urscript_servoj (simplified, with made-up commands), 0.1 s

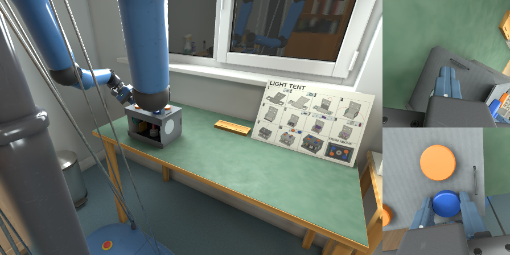R joints -40 9 95 0 -103 40, 399 49 167, 1 1 -100, -1 -100 -1, 40. L joints 27 8 72 45 -88 -12, 486 250 99, 25 -66 -71, 25 -66 71, 0. Torso joints 767. Base. Camera -240 -523 528, 75 47 -47, 53 -84 2
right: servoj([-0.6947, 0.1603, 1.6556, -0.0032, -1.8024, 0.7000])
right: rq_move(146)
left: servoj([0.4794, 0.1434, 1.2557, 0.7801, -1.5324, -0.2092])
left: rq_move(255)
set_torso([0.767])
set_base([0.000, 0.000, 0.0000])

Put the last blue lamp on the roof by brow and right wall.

right: servoj([-0.6940, 0.1584, 1.6600, -0.0031, -1.8049, 0.6994])
right: rq_move(103)
set_base([0.000, 0.000, -0.0002])
